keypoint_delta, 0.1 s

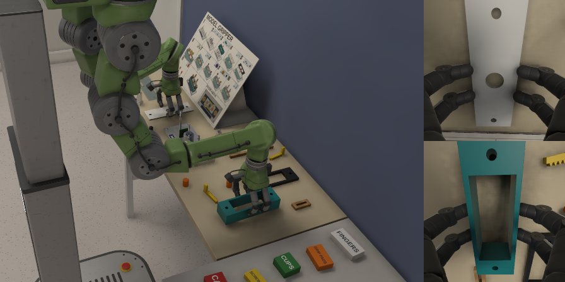R 187 1013 1044, 0 100 0, -43 0 90, 53, tips 18 -35 141, 18 34 138, -18 34 138, -18 -35 139. L -82 1046 1551, 0 100 0, -45 0 89, 49, tips 18 33 133, 18 -32 133, -18 -32 133, -18 33 133. Base. Camera 1050, 5 60 80, 100 -8 0

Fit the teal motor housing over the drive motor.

R484475538502499517500499482t500509498i500485496m500485496r500515496 L499503500507500486494500513t500495499i500508498m500507498r500492498 B500500500
